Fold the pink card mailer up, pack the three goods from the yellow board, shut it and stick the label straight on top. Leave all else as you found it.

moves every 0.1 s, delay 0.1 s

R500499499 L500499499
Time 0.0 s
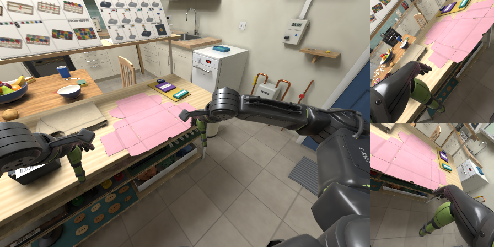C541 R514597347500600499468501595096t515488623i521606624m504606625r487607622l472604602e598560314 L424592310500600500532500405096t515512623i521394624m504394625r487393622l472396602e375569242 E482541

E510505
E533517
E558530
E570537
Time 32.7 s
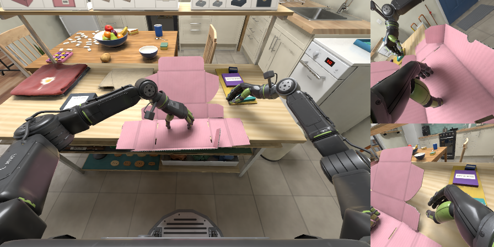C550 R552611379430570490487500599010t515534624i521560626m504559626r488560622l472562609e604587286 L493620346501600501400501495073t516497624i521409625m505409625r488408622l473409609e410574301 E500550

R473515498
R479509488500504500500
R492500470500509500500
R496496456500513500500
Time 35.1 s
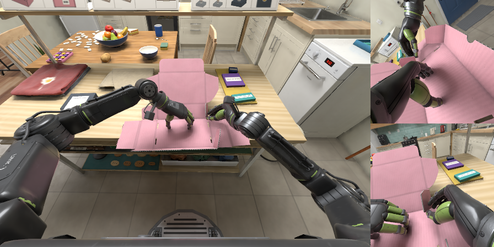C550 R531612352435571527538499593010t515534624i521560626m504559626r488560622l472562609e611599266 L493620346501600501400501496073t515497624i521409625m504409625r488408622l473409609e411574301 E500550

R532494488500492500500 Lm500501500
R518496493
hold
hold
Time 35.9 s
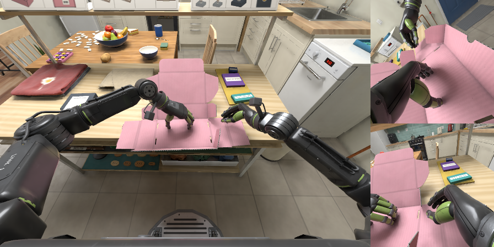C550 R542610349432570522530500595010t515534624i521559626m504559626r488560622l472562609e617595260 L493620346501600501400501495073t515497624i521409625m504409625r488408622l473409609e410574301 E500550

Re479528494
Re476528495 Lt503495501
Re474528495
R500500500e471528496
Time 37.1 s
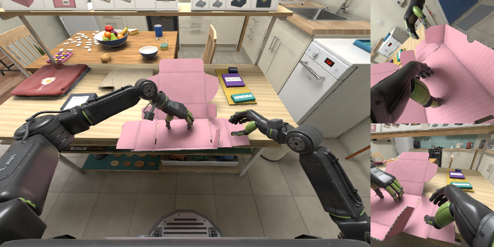C550 R550608331439578516493476597041t515519624i521575626m504575625r488575622l472578609e615604236 L493620346501600501400501495073t515497625i521409625m504409625r488408622l473409609e410574301 E500550

R512502463519481490500
R508512467523487493500
R507518470525490494500e474511444
R508519472525491494500e457523449
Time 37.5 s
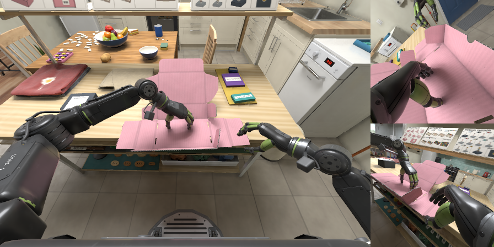C550 R556610316445580526466451580041t515518624i521575626m504575625r488576622l472578609e613601213 L493620346501600501400501495073t515497625i521409625m504409625r488408622l473409609e410574301 E500550

R508520474524492495500e441531458
R505526482524498499500e430534468
R500533492523504504500
R497537497523508507500e432524489
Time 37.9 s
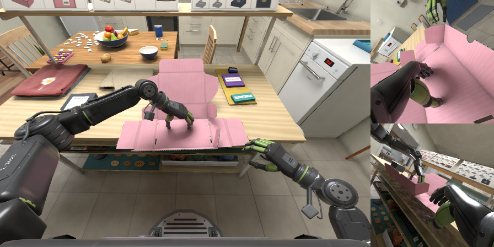C550 R559619307446568550460427555041t515518624i521575626m504575625r488576622l472578610e585615198 L493620346501600501400501495073t514497625i521409625m503409625r488408622l473409609e410574301 E500550

R497537500523508508500e446516498 Lm501500500
R497535506518506508500e471513511
R497531514514503507500e491513521 Lt504496500
R499519518508501504500e503510522 Lm500500501
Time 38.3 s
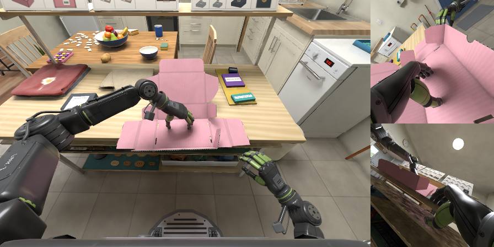C550 R558634309445542573475409534041t515518624i521575626m504575625r488576622l472578610e570621202 L493620346501600501400501495072t515496625i521409625m504409625r488408622l473409609e411574302 E500550

R500506519 Lm500501501
R499499519
R499497518
R499491512498498499500 Lt504496501
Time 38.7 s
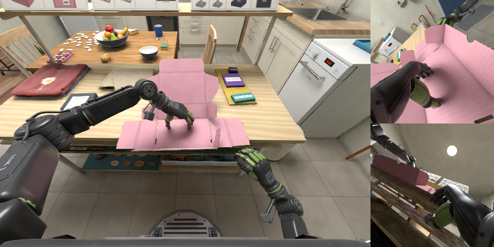C550 R558636316445537575478407529041t515518624i521575626m504575625r488576622l472578609e571624209 L493620346501600501400501495073t515497624i521409625m504409625r488408622l473409609e410574301 E500550

R500482506497495498500
R500476501496494497500e518495499
R500474501496494496500e522494499
R497464505494487494500e545487510
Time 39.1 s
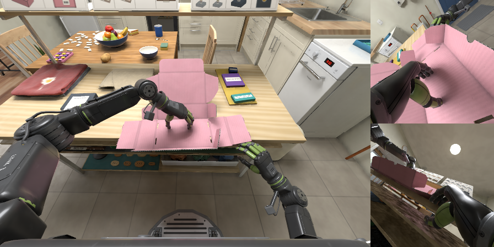C550 R558629318441542569472409532041t515518624i521575626m504574625r488575622l472578610e579622209 L493620346501600501400501495073t515497624i521409625m504409625r488408622l473409609e410574301 E500550

R493451509491478491500e569477530
R482454515491473489500e569474550
R470466520493472489500m499503500
R464483521495474490500m499503500
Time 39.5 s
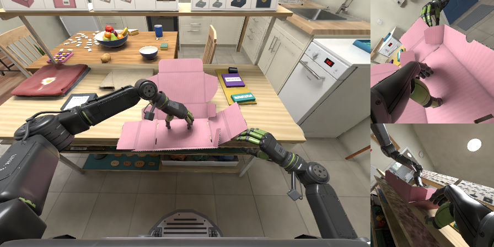C550 R551612322430557542450418529041t515518624i521575626m504574625r488576622l472578609e605612229 L493620346501600502400501495073t515497624i521409625m504410625r488408622l473409609e410574301 E500550

R465497520496477491500m500502500
R470503515497483493500i500502500m501500500 Lm500499500
R478504509499489495500
R481504505500492496500i500503500m500499500
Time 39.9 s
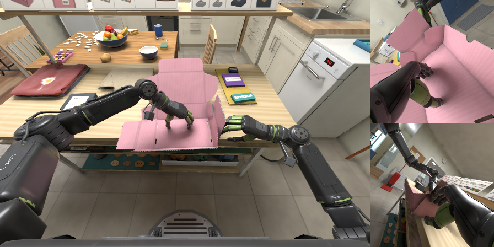C550 R538611328428568516434426515041t515518624i521573625m504576625r488576622l472578609e606610250 L493620346501600501400501495073t515497624i521409625m504410625r488408622l473409609e410574301 E500550

R483505503500494497500
R504505499500502501500i500504500
R531505493501513505500
R541504488502518507500e510501448
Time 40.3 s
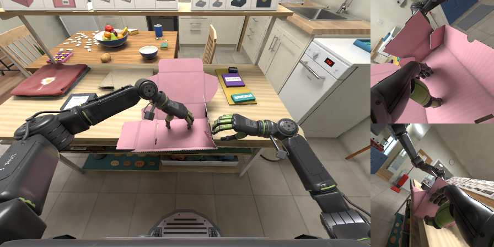C550 R538613328428568515433427514042t515518624i521576625m504575625r488576622l472578609e607611247 L493620346501600501400501495072t515497624i521409625m504409625r488408622l473409609e411574301 E500550

R535503485503519507500e503502447
R529503485504519507500e495505449
R526504486503518506500i500499500e488506452
R518503490502513504500e489504468
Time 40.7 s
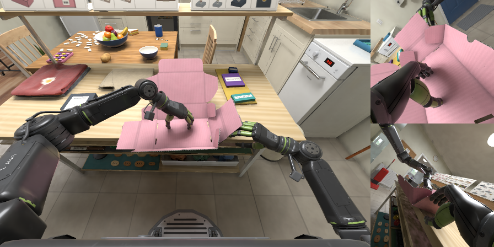C550 R553614323429559538447419527043t515518624i521577625m504575625r488576622l472578609e605612226 L493620346501600501400501495073t515497624i521409625m504409625r488408622l473409609e410574301 E500550

hold
hold
hold
R501497487500501500500t500496500i500504500m500504500r500504500l500504500 L494495496497495498500t503494500i500505500m500503500r500504500l500503501
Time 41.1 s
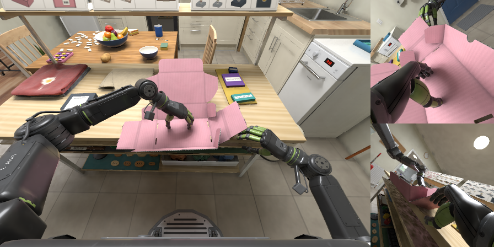C550 R556615321431557544452418530042t515518624i521576625m504575625r488576622l472578609e604613223 L493620346501600501400501495072t515497624i521409625m504409625r488408622l473409609e410574301 E500550

R503494473500503500500t500485500i500515500m500516500r500515500l500514499 L491478495495490498500t501487500i500513500m500512500r500512500l500512501
R502491466500504500500r500515500 L490462496496488498500t499489500i500513500r500512500
R500487470499502498500 L491458495496488498500t498489500i500513500m500512500r500512500l499508499
R490467490496497493500t500496500l500502499e530474501 L491459496496489499500t499491500i500512500m500512500r500512500l499508499
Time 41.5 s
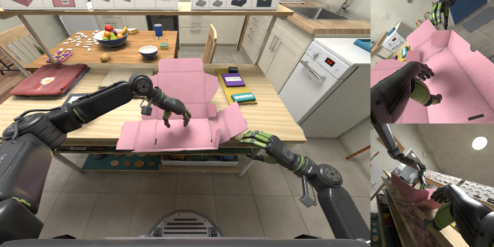C550 R558612310433557547453418533069t515505624i521589625m504590625r488590622l472591608e603609208 L490610344502600496402502482049t516485625i521422625m504420625r488420622l473421610e405569299 E500550

R479447511492491487500e555462539 L490462497496489499500t499491500i500512500m500512500r500512500l500510500
R475444519491490486500e551464560 L485476495495488498500t500491500i500512500m500512500r500512500l500512500
R478450518492492487500e536466562 L479491491494488496500t500490500i500505500m500510500l500510500e477495484
R478457515494492488500e530460560 L476498489495489495500t500493500i500505500m500505500r500505500l500505500
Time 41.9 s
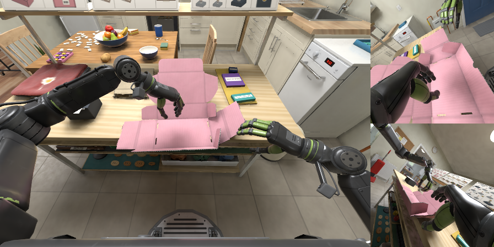C550 R550593314440573533436431534073t515503624i521590625m504591625r488591622l473589609e622594229 L484597342506599490407502464022t515474625i521437625m504435625r488435622l472433609e398564295 E500550

R478472514495493490500e520463555 L479498489496491496500m500504500r500504500l500503500
R479489515496494492500e503485549 L483499490496492497500i500501500m500501500
R479496517497494492500e489505549 L485499492496492497500t501484494i500508497m500505498
R477497517498493492500e480514550 L484499493496493497500t500497499i500501500m500501500
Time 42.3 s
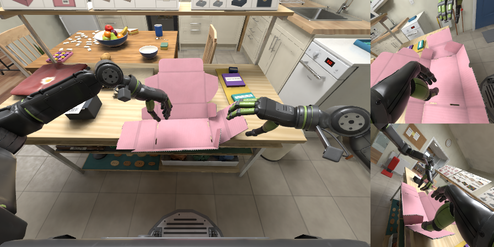C550 R541584320449583521423445531073t515503624i521590625m504591625r488591622l473589609e625585252 L477596337514598485413505452013t515468625i521440625m504440625r488440622l472438609e390564288 E500550

R472497519497492490500e469517559 L481499491496492497500t501491497i500504499m500502499
R465496524496490487500e454516572 L477498488495489496500t501489496i499506498m500503499
R460496527496488485500e445506574 L473498486494487495500t499505502i500498501m500498501
R459506526497488484500e450494561 L469498485493486495500
